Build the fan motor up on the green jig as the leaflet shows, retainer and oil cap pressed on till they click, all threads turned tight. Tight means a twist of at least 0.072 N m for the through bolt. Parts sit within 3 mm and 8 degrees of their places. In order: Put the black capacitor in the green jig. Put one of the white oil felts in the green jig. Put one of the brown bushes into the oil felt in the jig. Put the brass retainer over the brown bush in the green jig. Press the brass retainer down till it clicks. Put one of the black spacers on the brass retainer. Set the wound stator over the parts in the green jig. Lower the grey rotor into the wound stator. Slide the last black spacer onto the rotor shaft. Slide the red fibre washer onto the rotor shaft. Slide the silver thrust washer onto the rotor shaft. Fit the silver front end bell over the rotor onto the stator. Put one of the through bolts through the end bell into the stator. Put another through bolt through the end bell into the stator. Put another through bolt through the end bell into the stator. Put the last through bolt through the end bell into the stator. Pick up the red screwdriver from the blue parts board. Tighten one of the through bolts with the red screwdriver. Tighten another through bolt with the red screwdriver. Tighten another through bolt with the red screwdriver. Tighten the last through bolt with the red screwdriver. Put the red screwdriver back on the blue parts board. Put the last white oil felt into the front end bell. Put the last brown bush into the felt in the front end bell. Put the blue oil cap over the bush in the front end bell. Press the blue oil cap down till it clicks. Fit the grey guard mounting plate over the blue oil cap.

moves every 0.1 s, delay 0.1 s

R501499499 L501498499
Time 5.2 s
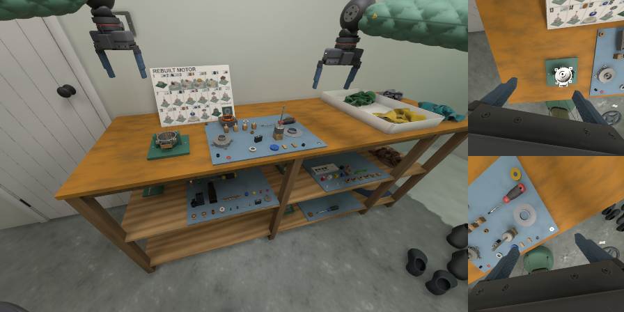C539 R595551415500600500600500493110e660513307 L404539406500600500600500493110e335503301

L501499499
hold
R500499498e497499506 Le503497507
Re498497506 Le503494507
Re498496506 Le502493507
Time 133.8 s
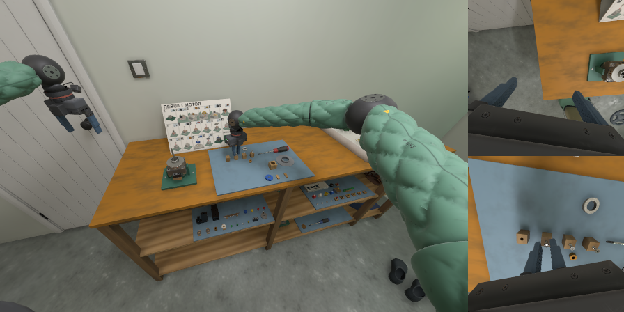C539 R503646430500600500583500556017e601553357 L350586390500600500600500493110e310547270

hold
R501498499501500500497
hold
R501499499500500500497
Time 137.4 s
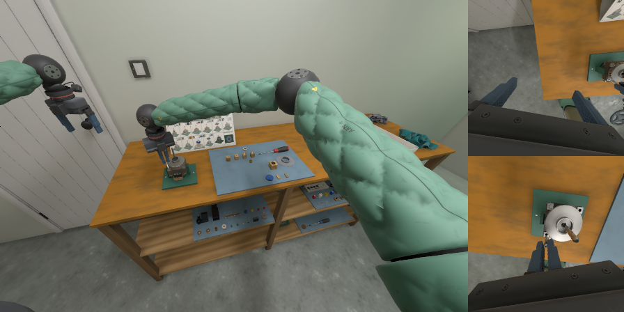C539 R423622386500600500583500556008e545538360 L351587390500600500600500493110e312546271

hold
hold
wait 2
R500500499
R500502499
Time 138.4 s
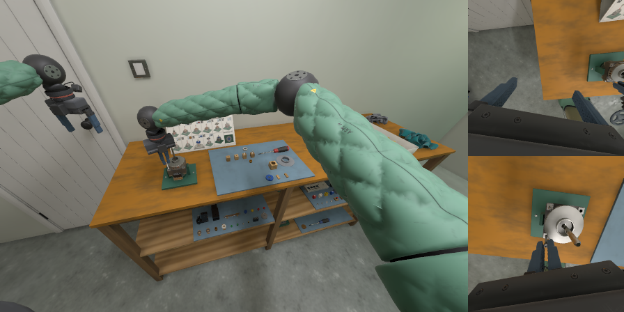C539 R423624386500600500583500556008e545539360 L351587390500600500600500493110e311546270

R502503499
R501501499
hold
hold
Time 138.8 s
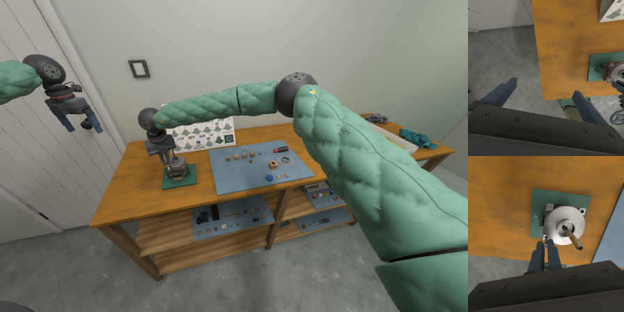C539 R423626386500600500583500556008e545540360 L351587390500600500600500493110e311546270

hold
hold
hold
R501498498
R501497498
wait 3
R501502498
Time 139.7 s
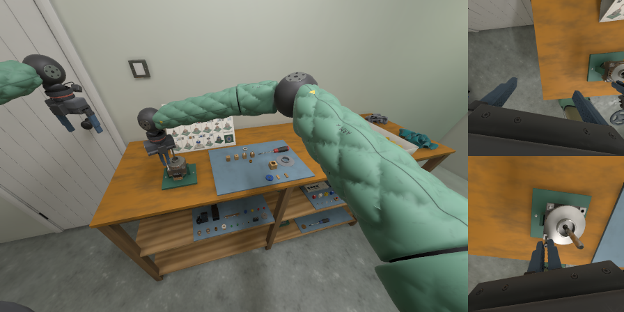C539 R423626385500600500583500556008e545540360 L351586390500600500600500493110e311546270

R501505498
R501507498
R502507499500500500509e489508500
hold
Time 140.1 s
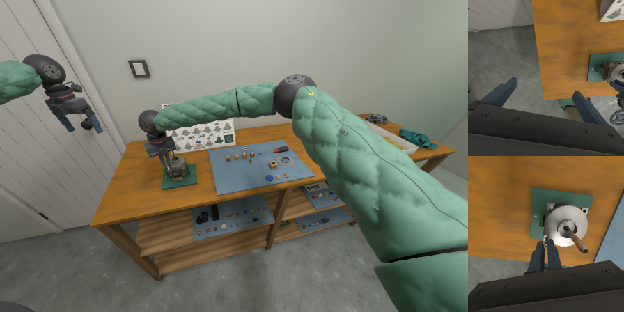C539 R423628385500600500583500556008e545541360 L351587390500600500600500493110e311546270

hold
hold
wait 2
R501489499
R504481499
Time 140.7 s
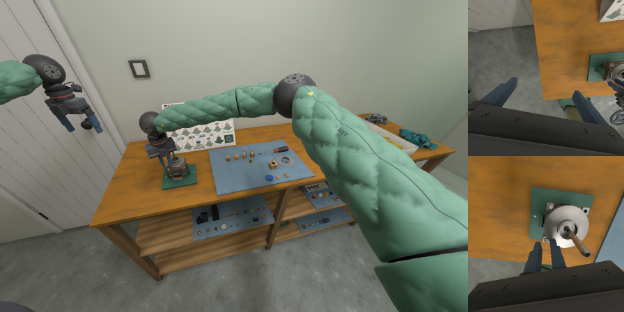C539 R423629385500600500583500556017e544541360 L351586390500600500600500493110e311546270

R521479501501501500500
R541484503
R558495507500501500500
R563505508499501500500
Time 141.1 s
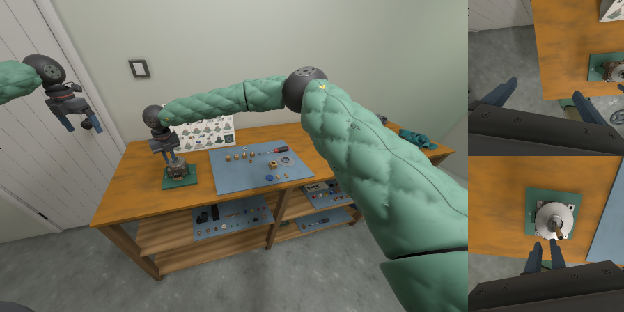C539 R432623386500600501583499556017e554536361 L351587390500600500600500493110e312546271

R566511510500502500500e551505500
R564511512500502500500e548505498
R562511516e544508497
R560512521500501499500e542512496
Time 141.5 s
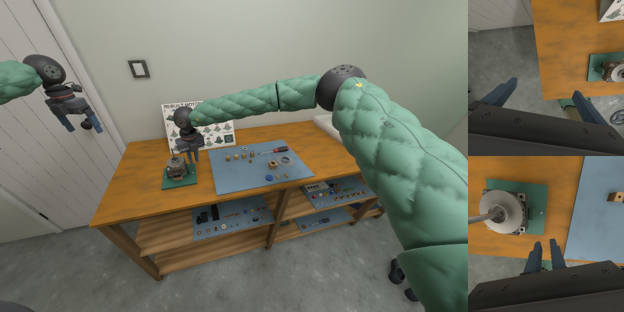C539 R457626391499600501584500554017e576536360 L350586390500600500600500493110e311546270

R557511527500502500500e536514496
R556512532e531515496
R554511535500502500500e527515496
R552511538e521516497
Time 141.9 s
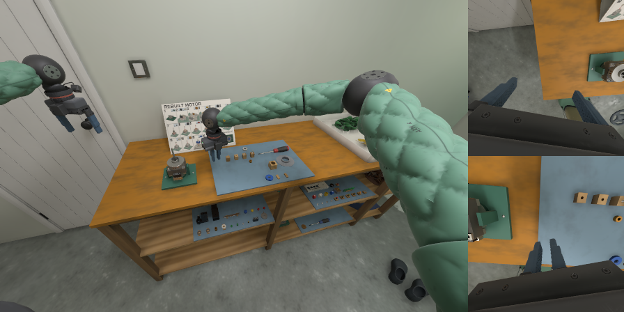C539 R481632402499600500585500552017e595539357 L350586390500600500600500493110e311546270

R550511540500502499500e517516497
R549511542e513518498
R545510541500501500500e509517499
R542509541501501500500
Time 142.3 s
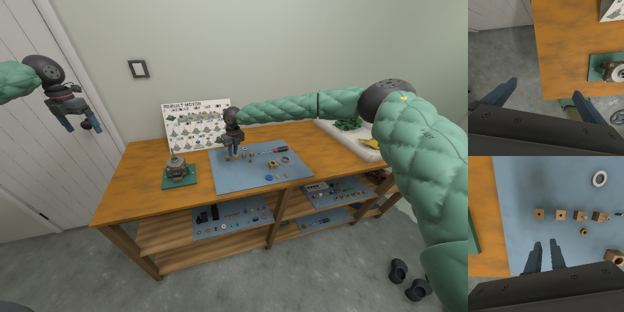C539 R501637419500600500586500550017e605543355 L350586390500600500600500493110e310547270

R531506531501501500500
R522504521
R510501508
hold
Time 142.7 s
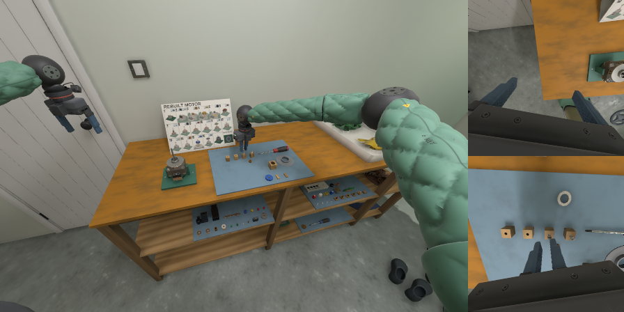C539 R514641432500600500587500549017e608548354 L350587390500600500600500493110e310547270

hold
R500498499
R500499499
R501504500
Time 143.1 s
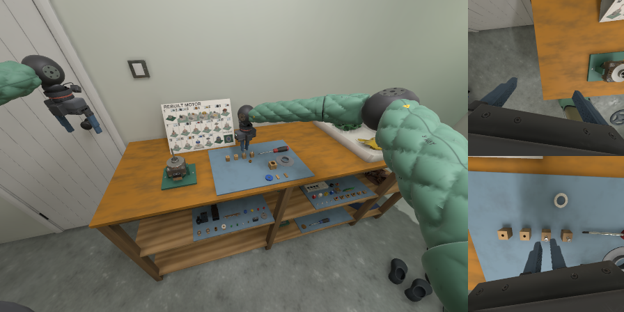C539 R515641433500600500587500549017e609548354 L350587390500600500600500493110e310547270

R500510500
R500512499
R500510499
R502505499
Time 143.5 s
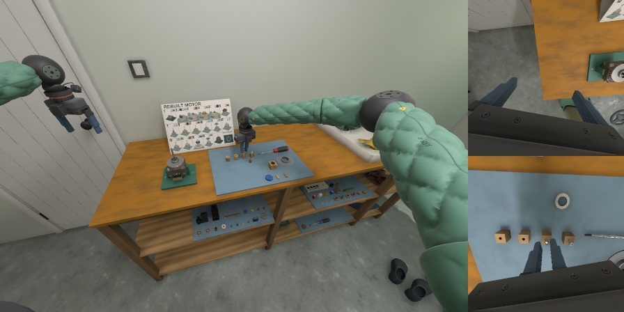C539 R515644433500600500587500549017e608550354 L350587390500600500600500493110e310547270

hold
hold
hold
R500499499500500500497
R500499499500500500496
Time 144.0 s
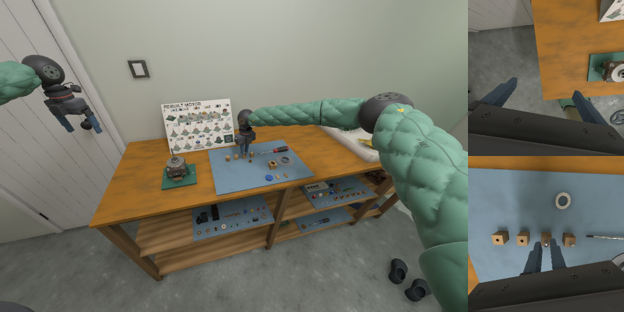C539 R515646433500600500587500549017e608551355 L350586390500600500600500493110e310547270

hold
R502498499500500500497
hold
R501498499500500500497
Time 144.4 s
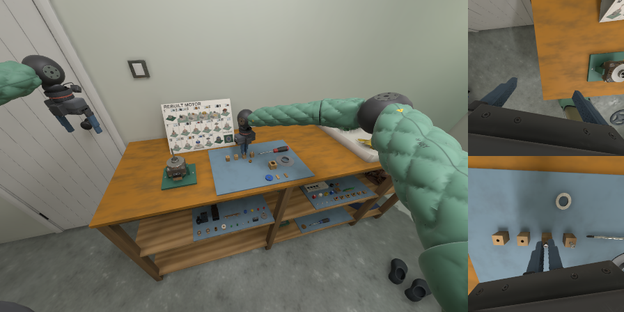C539 R515646433500600500587500549010e608551355 L350587390500600500600500493110e310547270

hold
hold
R501498498
R501491498
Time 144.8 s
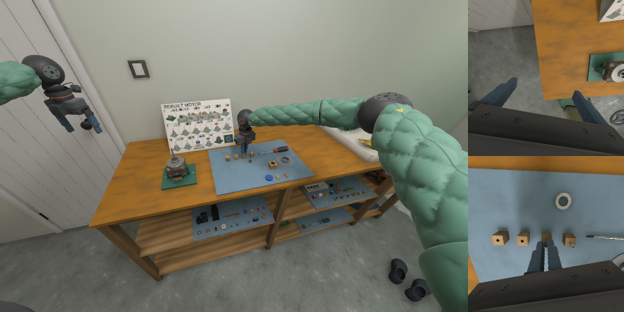C539 R515646433500600500587500549008e608551355 L350587390500600500600500493110e310547270

R501483499
R501473499
R499467498
R487461494e487485503
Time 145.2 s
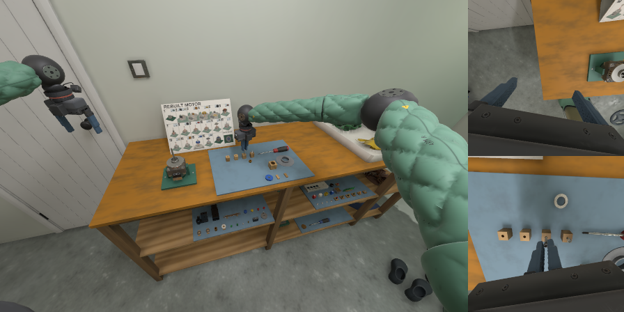C539 R515639433500600500587500549008e609548354 L350587390500600500600500493110e310547270

R473464489e477484506
R457472484e468489509
R448484481e462497511
R443492479e455501513
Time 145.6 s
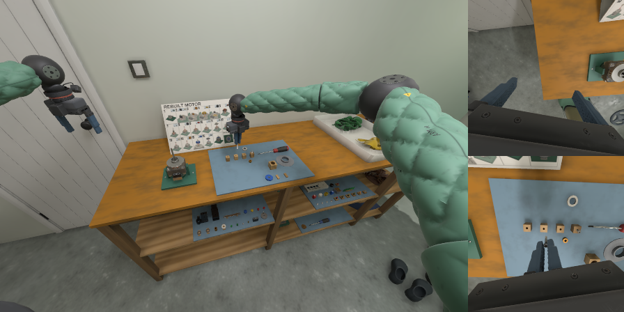C539 R502626429500600500587500549008e603540355 L350587390500600500600500493110e310547270

R443494480e453502512
R444494479e452503511
R444494479e452504509
R444493479e450504508
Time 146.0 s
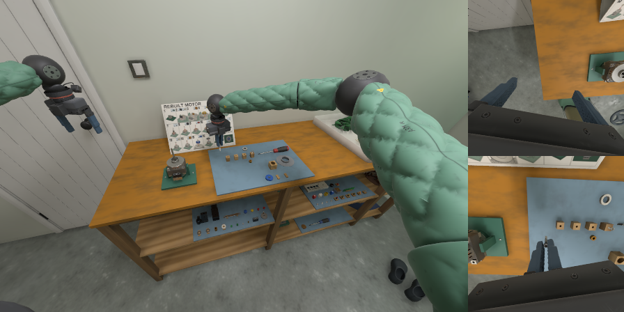C539 R478624421501600500587499549008e588538359 L350587390500600500600500493110e311547270

R442494479e447506507
R442494478e447506505
R443494478500500501500e445507504
R447493481
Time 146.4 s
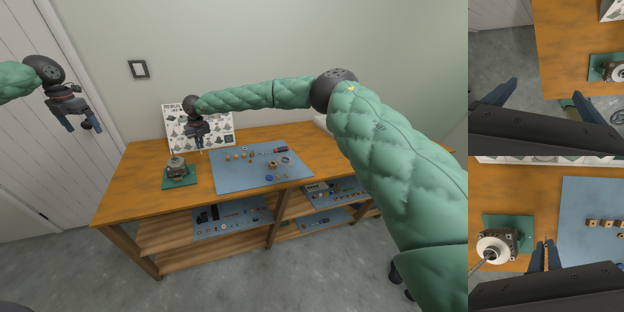C539 R454623412501600500587500549008e570538361 L350587390500600500600500493110e311546270

R451494482
R465498486
R478500490
R492500496
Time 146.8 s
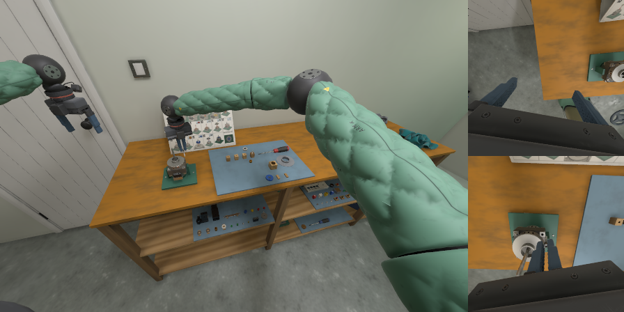C539 R437622406500600500587500549008e554538361 L351587390500600500600500493110e312546270

hold
hold
hold
R501502498
